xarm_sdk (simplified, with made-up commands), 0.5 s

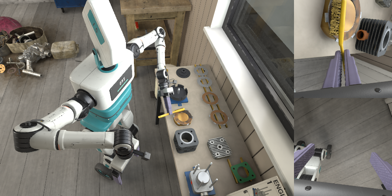R 382 -335 305, 0 0 -100, 0 -100 0, 128. L 375 175 61, 55 -54 -64, 63 -25 74, 7. Base. Camera 595 -573 1188, -29 55 -79, 88 48 1
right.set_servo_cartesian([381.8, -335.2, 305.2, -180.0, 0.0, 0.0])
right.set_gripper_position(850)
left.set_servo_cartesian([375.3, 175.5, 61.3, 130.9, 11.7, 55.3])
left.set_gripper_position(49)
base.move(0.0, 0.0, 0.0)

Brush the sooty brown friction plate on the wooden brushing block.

right.set_servo_cartesian([382.1, -335.0, 305.1, -180.0, 0.0, 0.0])
left.set_servo_cartesian([398.8, 199.2, 59.9, 131.0, 12.1, 55.3])
left.set_gripper_position(0)
base.move(0.3, 0.0, 0.0)
